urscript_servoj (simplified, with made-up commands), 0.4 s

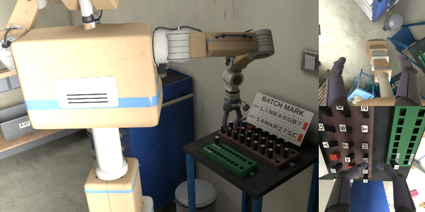R joints 76 73 -110 100 -58 -9 -15, 281 -481 87, 0 0 -100, -64 77 0, 20, tips 0 -18 146, 0 18 147. L joints 125 3 -110 84 -76 37 -101, 398 98 388, 0 0 -100, 0 -100 0, 126, tips 0 75 146, 0 -74 147. Torso joints 708. Base. Camera -1059 -342 859, 89 11 -44, 9 -99 -8
right: servoj([1.3189, 1.2668, -1.9126, 1.7367, -1.0043, -0.1645, -0.2588])
right: rq_move(214)
right: set_thumb([0.000, -0.018, 0.146])
right: set_index([0.000, 0.018, 0.147])
left: servoj([2.1873, 0.0604, -1.9266, 1.4689, -1.3287, 0.6414, -1.7662])
left: rq_move(0)
left: set_thumb([0.000, 0.075, 0.146])
left: set_index([0.000, -0.074, 0.147])
set_torso([0.708])
set_base([0.000, 0.000, 0.0000])

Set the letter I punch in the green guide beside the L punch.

right: servoj([1.2811, 1.2103, -1.9688, 1.5901, -0.9008, -0.1171, -0.3327])
right: set_index([0.000, 0.018, 0.146])
left: servoj([2.1874, 0.0617, -1.9262, 1.4703, -1.3289, 0.6411, -1.7660])
set_base([0.000, 0.000, 0.0004])
